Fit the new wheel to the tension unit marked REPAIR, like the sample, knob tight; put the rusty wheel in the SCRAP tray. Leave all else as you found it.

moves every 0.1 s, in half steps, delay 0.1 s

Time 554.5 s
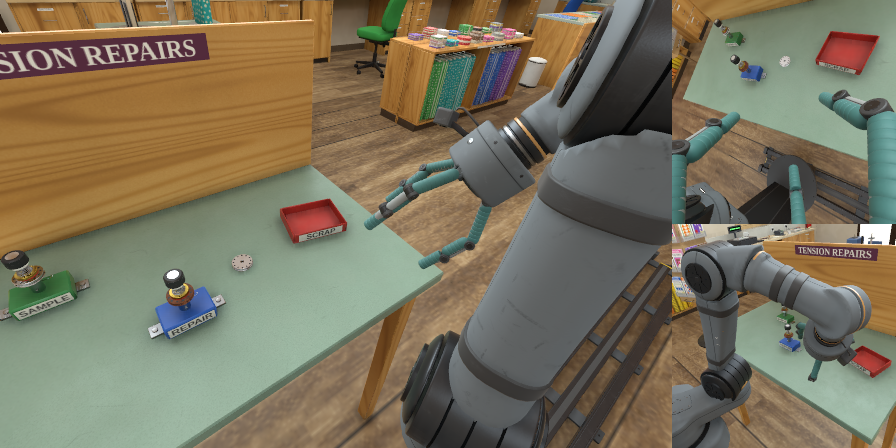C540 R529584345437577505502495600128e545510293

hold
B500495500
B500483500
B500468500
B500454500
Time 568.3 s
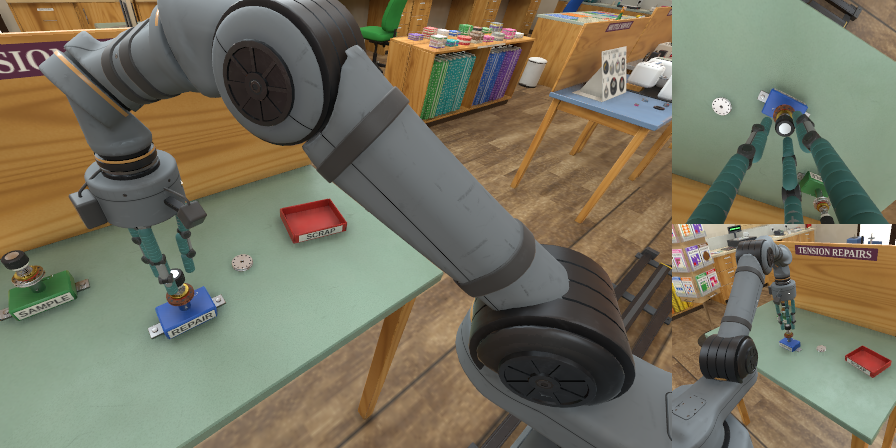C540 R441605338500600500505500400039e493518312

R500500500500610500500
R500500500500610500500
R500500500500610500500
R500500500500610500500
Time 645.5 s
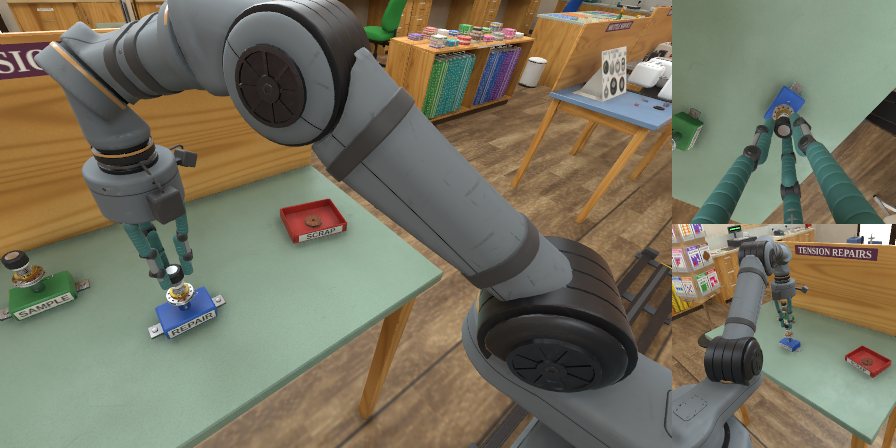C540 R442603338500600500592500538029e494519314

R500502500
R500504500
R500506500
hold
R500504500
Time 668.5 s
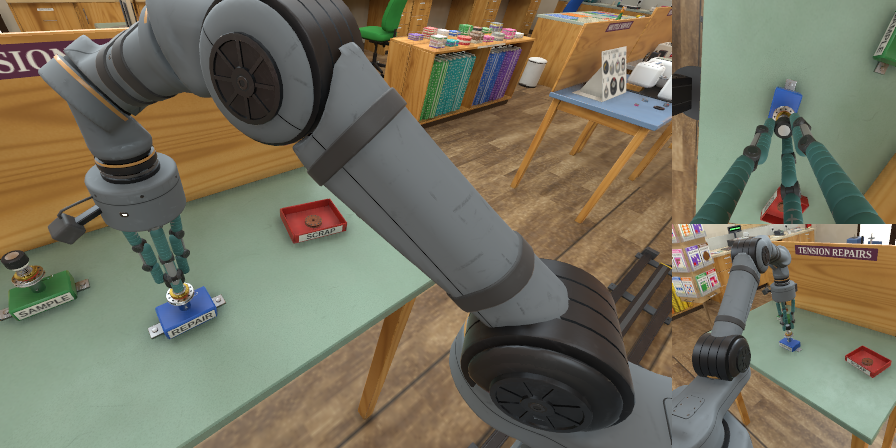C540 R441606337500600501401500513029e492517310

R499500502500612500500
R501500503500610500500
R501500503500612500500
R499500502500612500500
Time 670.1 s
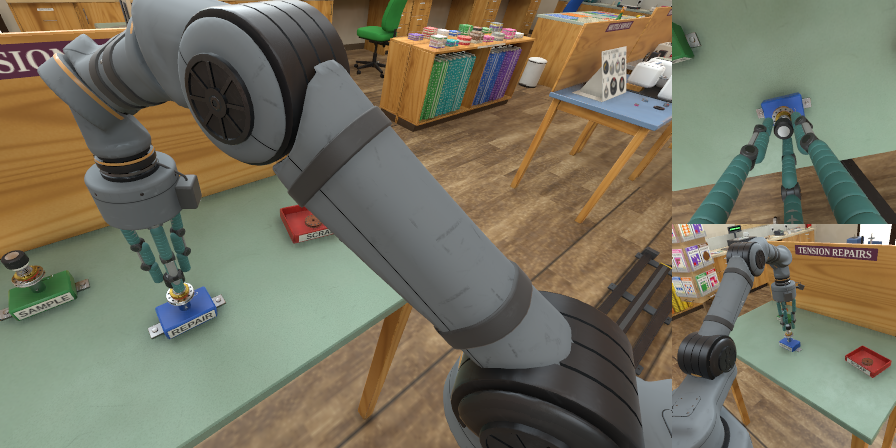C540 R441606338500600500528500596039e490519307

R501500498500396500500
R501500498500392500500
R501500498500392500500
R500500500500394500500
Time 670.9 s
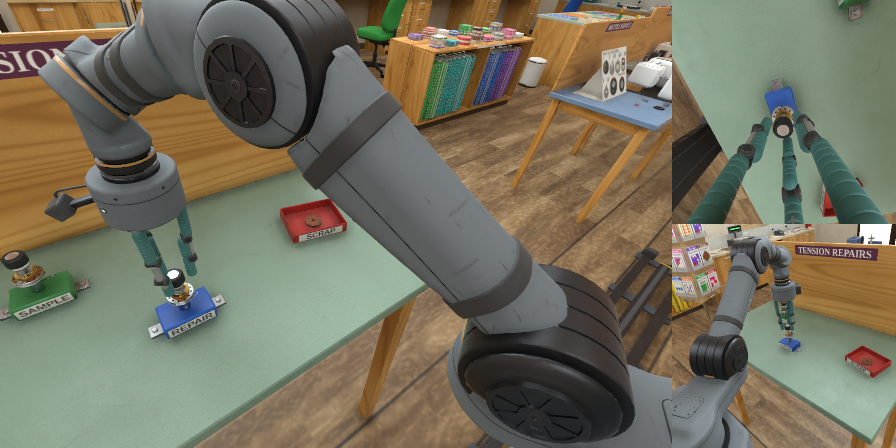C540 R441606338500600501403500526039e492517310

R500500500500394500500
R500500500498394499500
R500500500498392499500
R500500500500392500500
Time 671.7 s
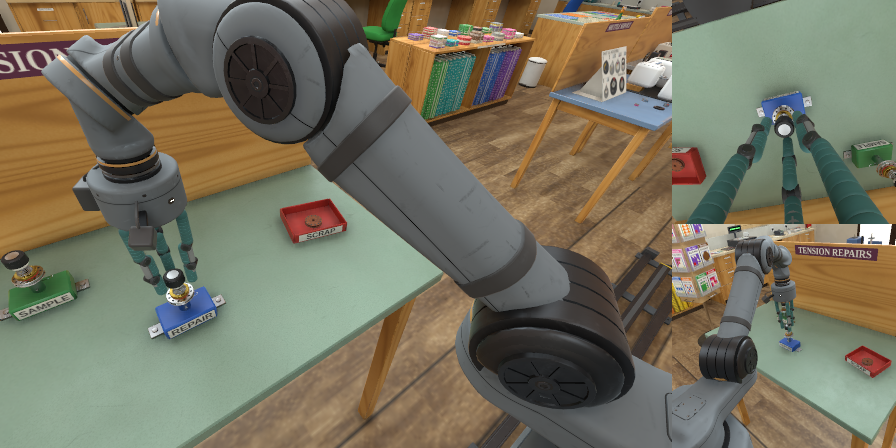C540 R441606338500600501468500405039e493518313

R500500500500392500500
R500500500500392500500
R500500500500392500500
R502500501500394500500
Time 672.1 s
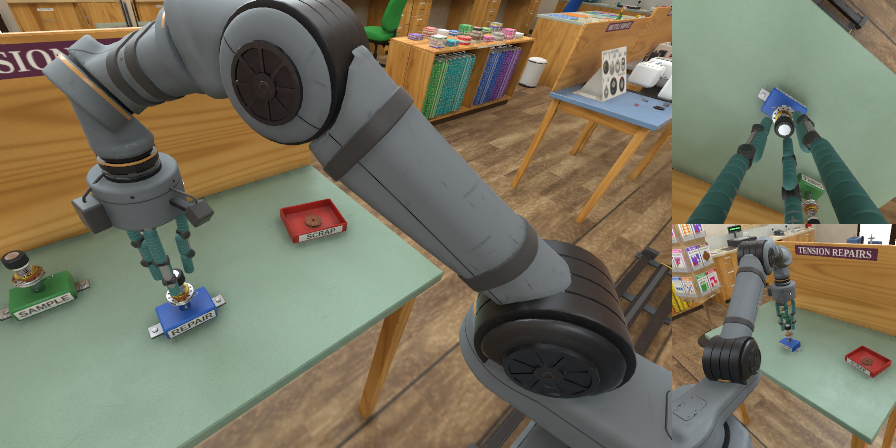C540 R441606338499600500546500411039e494518314

R500500500500394500500
R500500500500394500500
R501500498500394500500
R500500500500402500500
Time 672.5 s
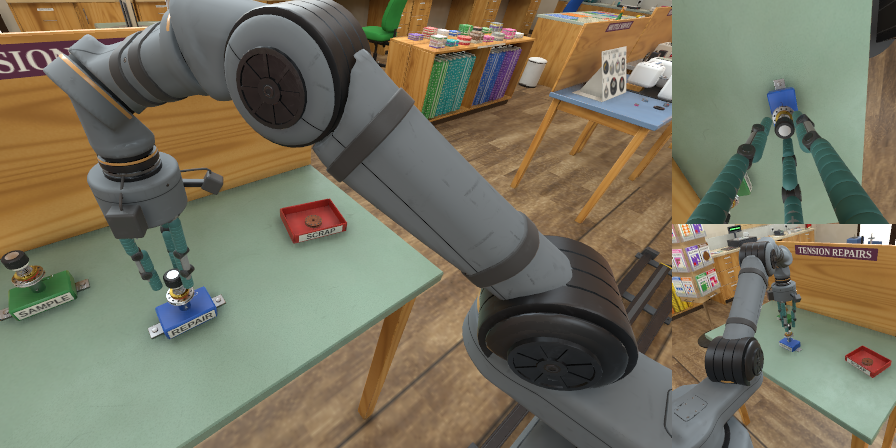C540 R442606338500600499598500481039e495519315

R499500502500438500500
R500500500500478500500
hold
hold
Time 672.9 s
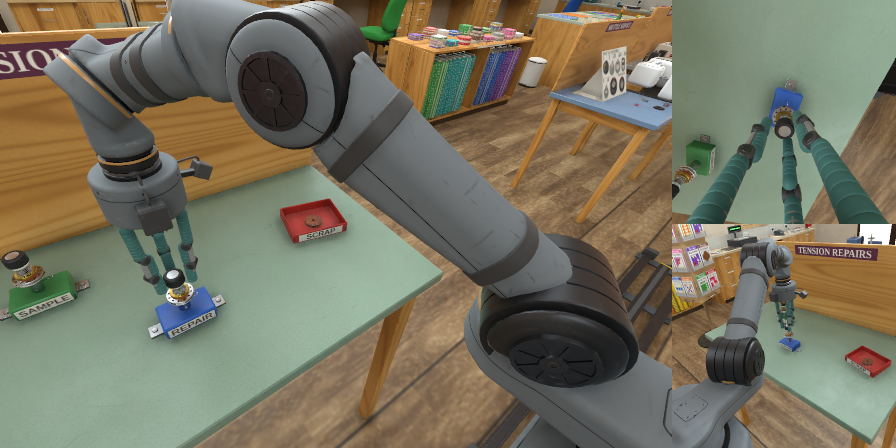C540 R442606338500600499600500509039e494520315

R500500500500512500480
R500500500500528500500
R500500500500560500500
R500500500500590500500
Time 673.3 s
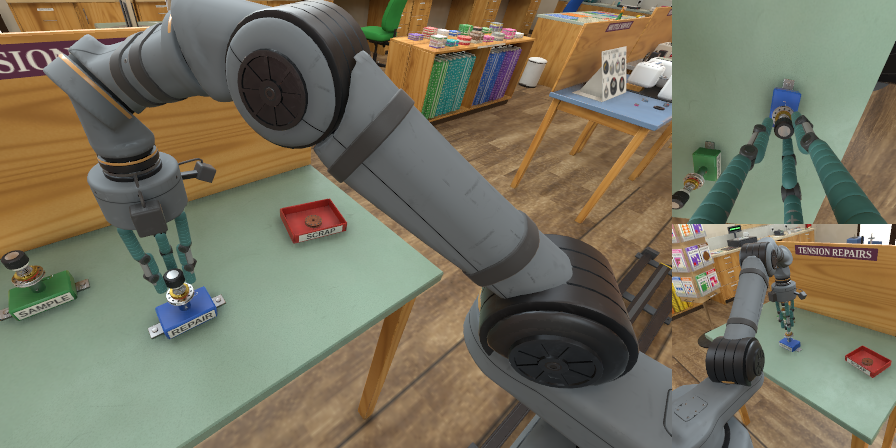C540 R442606338500600499599500485030e494519315

R499500502501604498500
R499500502501606498500
R499500502500606500500
R499500502500606500500
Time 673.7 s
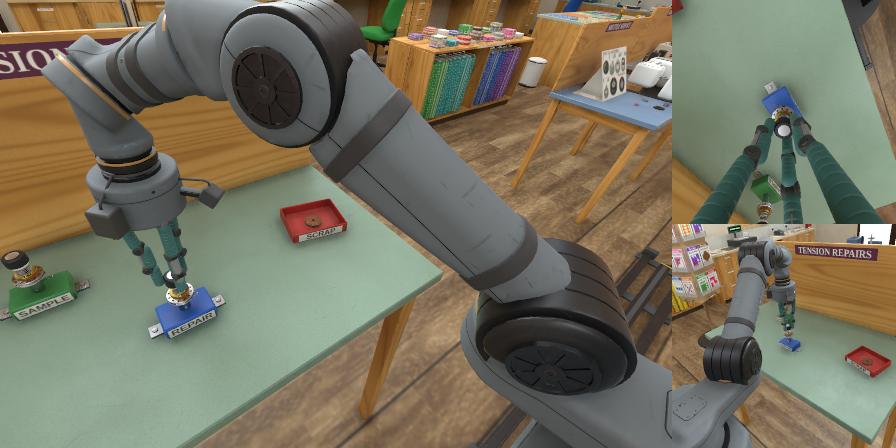C540 R441606338500600500567500426029e494519314

R499500502500606500500
R499500502500604500500
R499500502500606500500
R499500502500606500500
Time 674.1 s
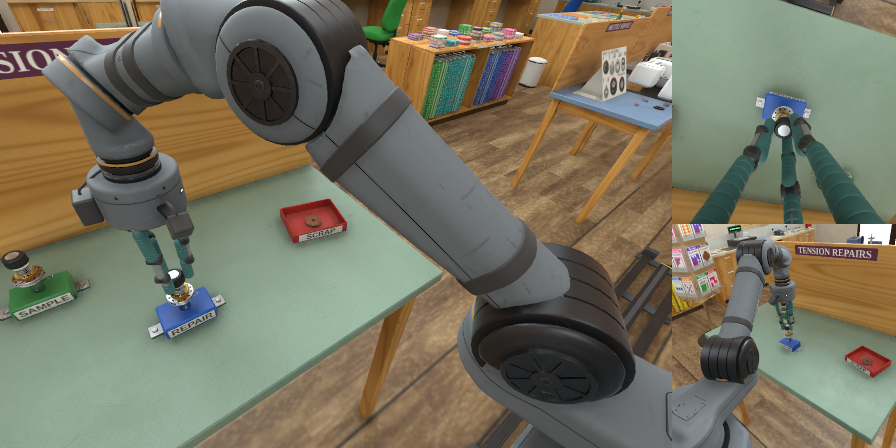C540 R441606338500600500494500400029e493518313

R499500502500604500500
R499500502500606500500
R499500502500606500500
R499500502500604500500
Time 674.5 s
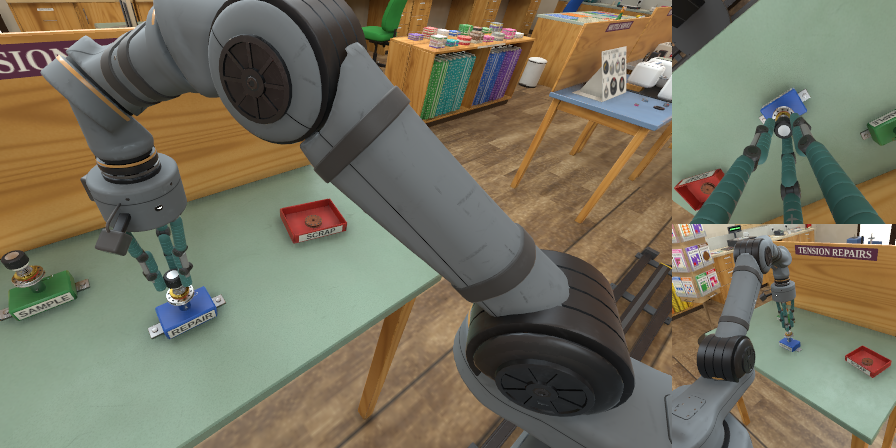C540 R441606338500600500419500442029e493517311

R499500502500606500500
R499500502500602500500
R499500502500584500500
R501500503500564500500
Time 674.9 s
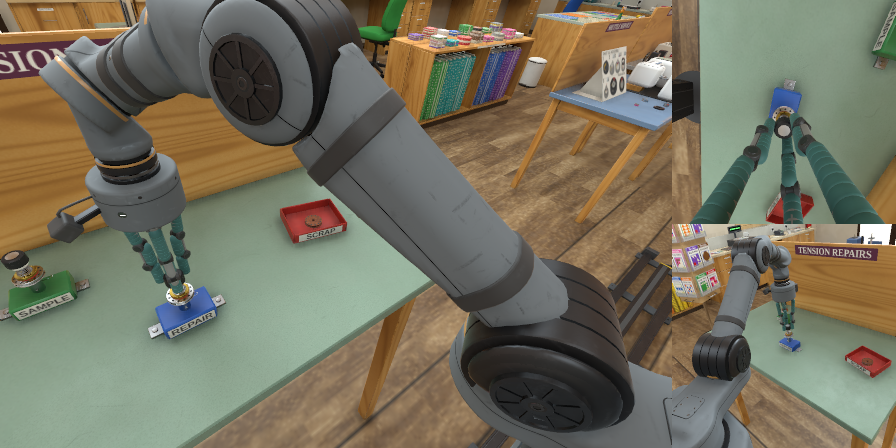C540 R441606338500600501401500511029e492517310

R501500503500556500500
R499500502500552500500
R499500502500538500500
R499500502500526500500
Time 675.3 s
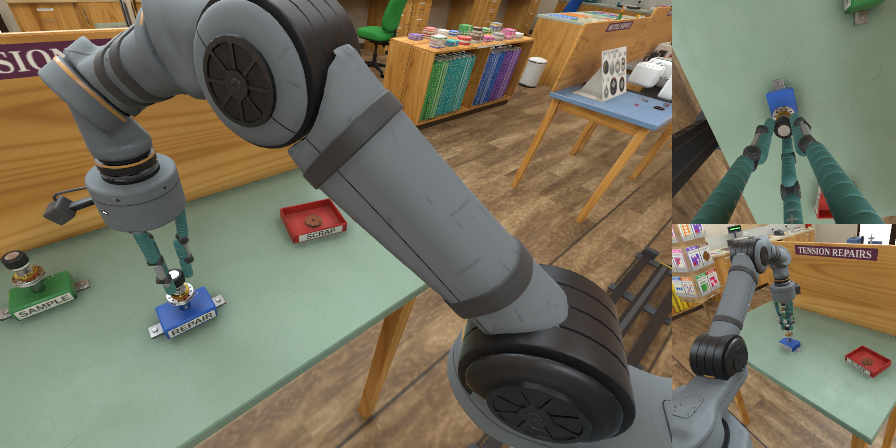C540 R441606338500600501411500545029e491517309

R500500500500500500500
hold
hold
hold
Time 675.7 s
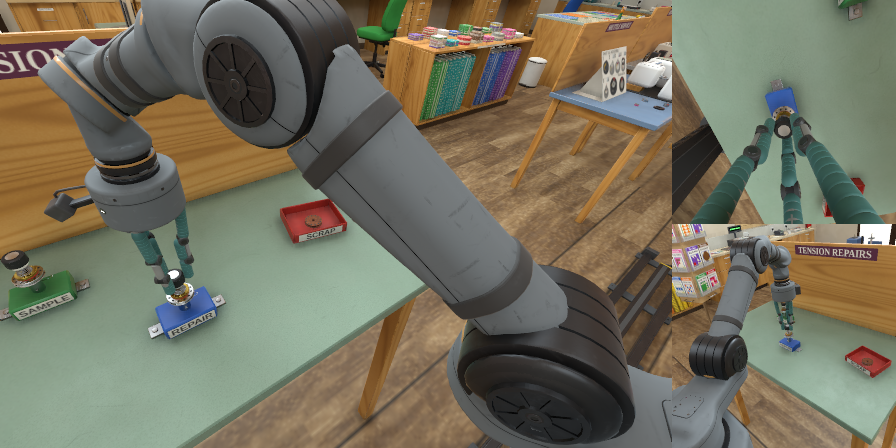C540 R441606338500600501411500546029e491517309

hold
R500500500500516500500
R500500500500534500500
R500500500500544500500
R500500500500550500500
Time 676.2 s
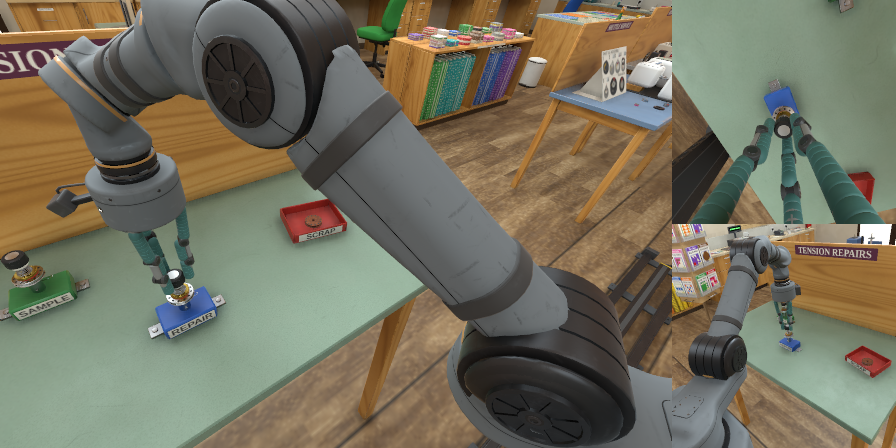C540 R442606338500600501421500561029e491517309

R500500500500550500500
R500500500500544500500
R499500502500528500500
hold
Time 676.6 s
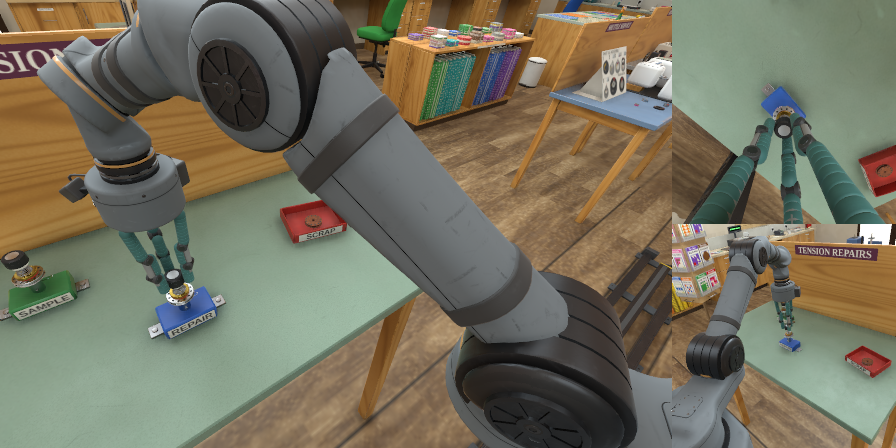C540 R442606338501600500442500581029e491518309

hold
R499500502500502500540
R499498502500502500540
R499498502502502501540
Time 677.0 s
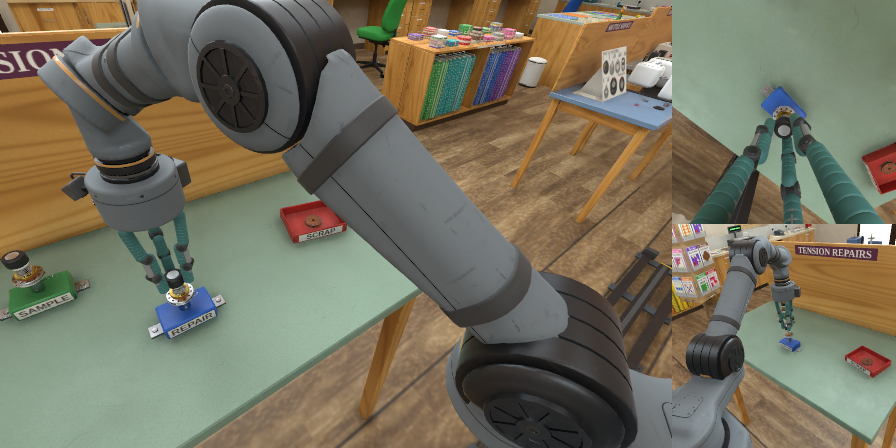C540 R441606338501600500442500582030e491518309

R500494500500502500540
R501482498500500500540
R501468498499500502540
R504454495499500510540
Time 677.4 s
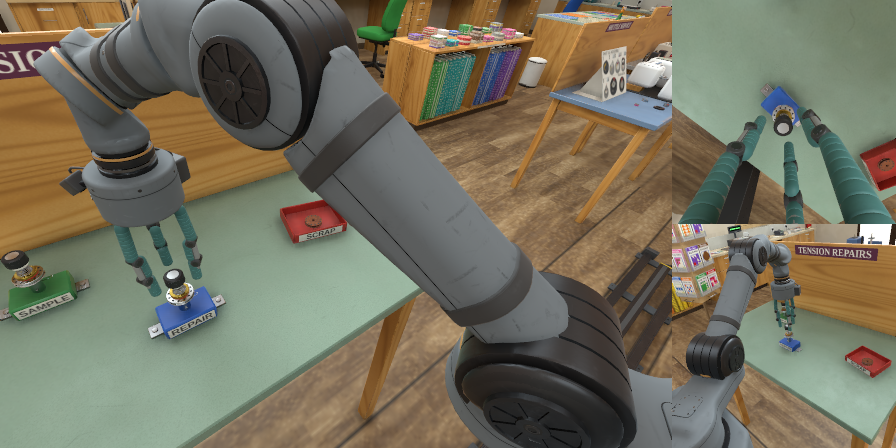C540 R441602338500600500443500582066e492516308

R506450494498500520540
R511456493497500528540
R511466493496500532540
R509470492495500534536
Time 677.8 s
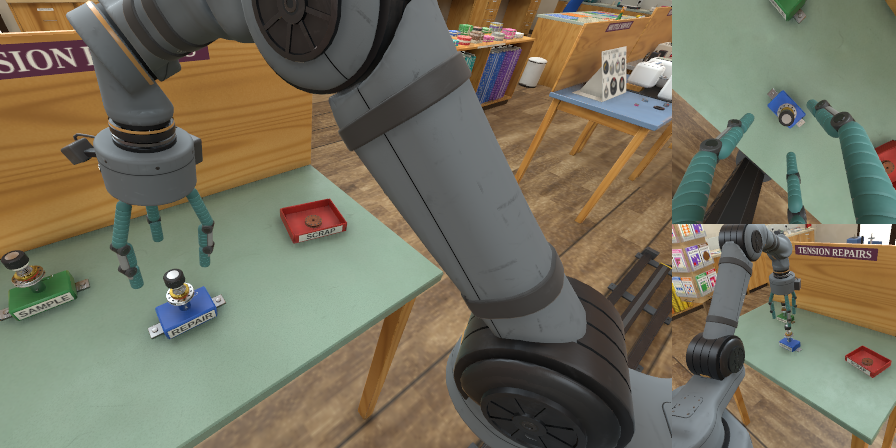C540 R443593336480598499444490582101e504503305

R509472492495500534500
R511472493495500534500
R511472493495500534500
R511472493496500532500
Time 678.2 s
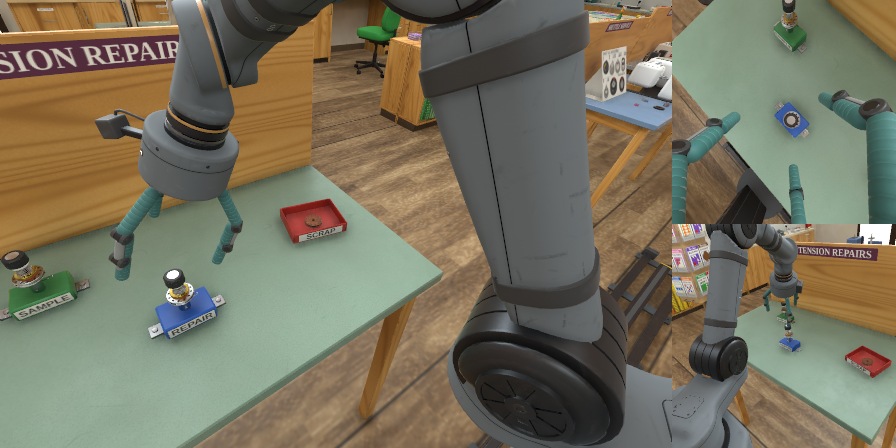C540 R445587334455589497448477582128e519494303

R511472491496500532500
R512468489495500534500
R514466490496502532500
R515466492497500524500
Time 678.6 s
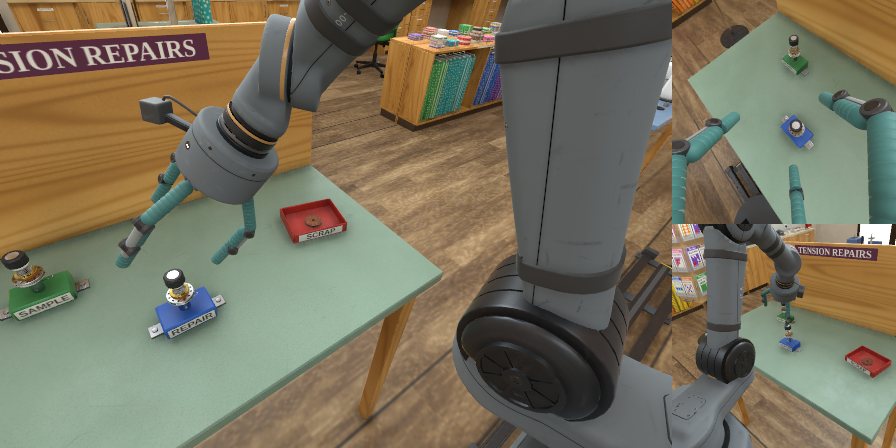C540 R448580332434575496456466583128e531490302

R513472494498500514500
R506484495498500506500
hold
hold
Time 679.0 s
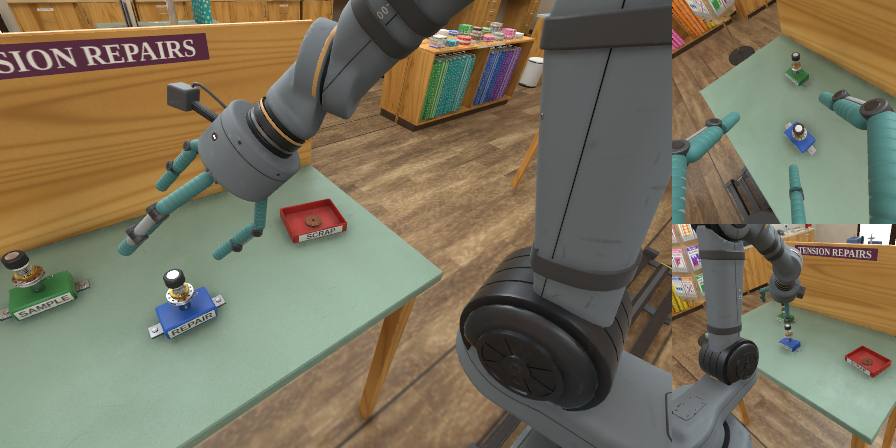C540 R450576331430571495458464583128e535488301

hold
hold
hold
hold
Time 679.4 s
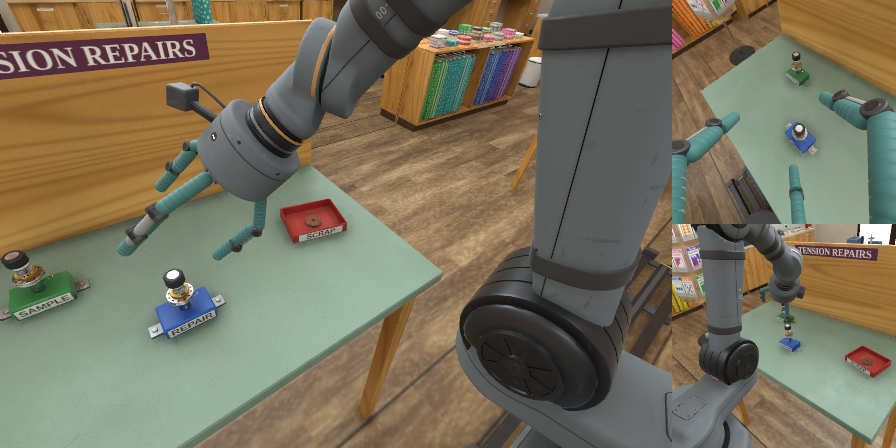C540 R449576331430571495458464583128e535489301

hold
hold
hold
hold
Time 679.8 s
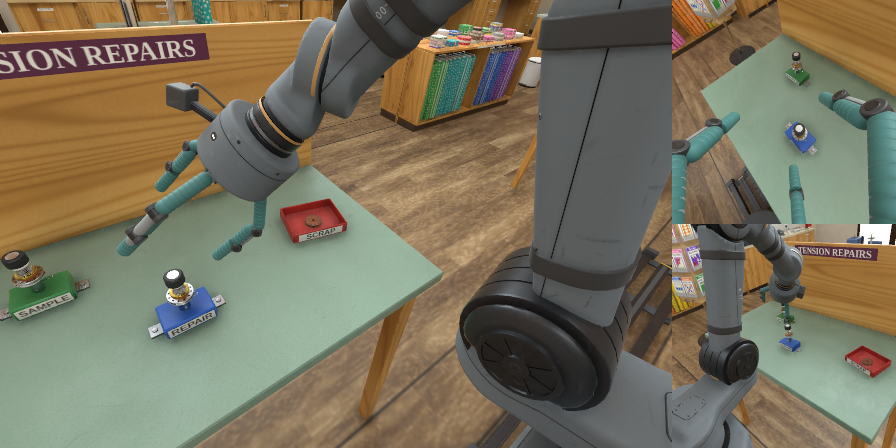C540 R449576331430571495458464583128e535489301

done
